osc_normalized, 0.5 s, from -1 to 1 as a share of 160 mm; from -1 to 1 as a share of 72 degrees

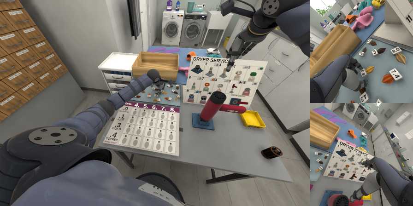R 622 -47 341, 0 0 -100, 100 0 0, 96, tips 15 -12 123, 21 106 124, 4 106 125, -13 107 122, -28 104 102. L 661 261 20, 0 0 -100, -100 -3 0, 18, tips 15 -23 124, 16 -70 126, 6 -43 75, -10 -40 66, -21 -39 60. Base. Head 27 49. Camera 120 36 548, 58 30 -75, 46 -89 0

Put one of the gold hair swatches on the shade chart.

[0.000, 0.000, 0.000, 0.000, 0.000, 0.000, -1.00, 0.000, 0.000, 0.000, 0.000, 0.000, 0.000, 0.000, 0.000, 0.000, 0.000, 0.000, 0.000, 0.000, 0.000, 0.000, -0.001, 0.002, 0.012, 0.000, 0.000, 0.000, 0.84, 0.001, -0.035, 0.000, -0.001, 0.043, 0.000, 0.000, 0.000, 0.000, 0.000, 0.000, 0.000, 0.000, 0.000, 0.000, 0.000, 0.000, 0.000, 0.000, 0.000]
